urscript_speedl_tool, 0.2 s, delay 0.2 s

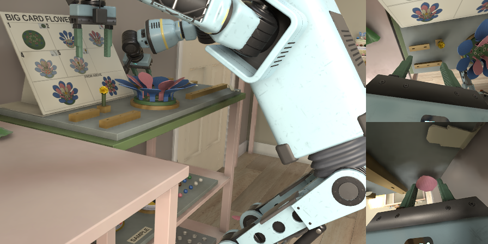R -160 237 1712, 19 71 68, -96 0 27, 50. L -233 94 1062, 1 100 0, 76 0 65, 71. Base. Camera 1085, 1 25 97, 100 -5 0

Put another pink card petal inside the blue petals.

speedl(in_tool([-0.037, -0.001, -0.038, 0.00, -0.04, 0.02]), a=5) # right
rq_move(144) # right
speedl(in_tool([0.000, 0.000, 0.000, 0.00, 0.00, 0.00]), a=5) # left
rq_move(90) # left
set_base([0.000, 0.000, 0.00])
